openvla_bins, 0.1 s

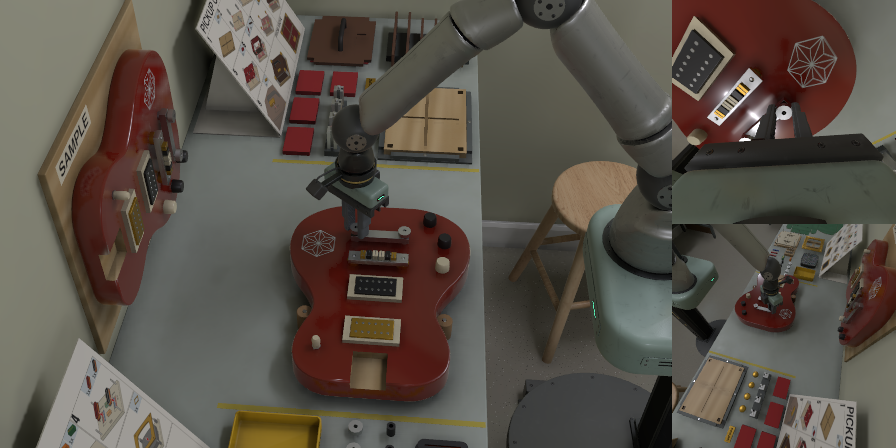R 37 5 1584, 2 71 70, -72 -48 50, 22. Base. Camera 1207, -2 -71 -70

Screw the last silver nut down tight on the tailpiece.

128 128 128 128 158 158 1 128 128 128
